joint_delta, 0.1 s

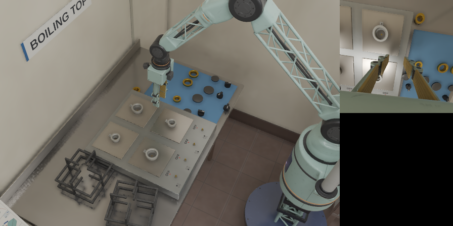R joints -4 44 98 1 38 2, 840 55 950, 1 1 -100, 0 -100 -1, 58. Torso joints 161. Camera 269 1171 2376, 26 -57 -78, -89 -45 3

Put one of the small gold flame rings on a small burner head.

R540493528487485471500
